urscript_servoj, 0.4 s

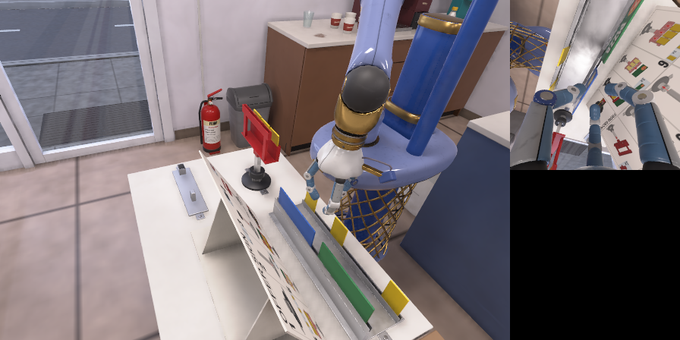R joints -27 24 19 96 -11 61 50, 418 307 216, 4 -2 -100, 100 0 4, 34, tips 0 -25 147, 22 13 147, -22 12 147. Torso joints 514. Base. Camera 771 654 658, -35 -70 -62, -91 41 5
servoj([-0.4784, 0.4184, 0.3274, 1.6674, -0.1985, 1.0675, 0.8778])
rq_move(194)
set_thumb([0.000, -0.025, 0.147])
set_index([0.022, 0.013, 0.147])
set_middle([-0.022, 0.012, 0.147])
set_torso([0.514])
set_base([0.000, 0.000, 0.0000])

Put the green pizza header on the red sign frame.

servoj([-0.6542, 0.6975, 0.3261, 1.3231, -0.2350, 1.1561, 0.9959])
rq_move(193)
set_base([0.000, 0.000, 0.0001])
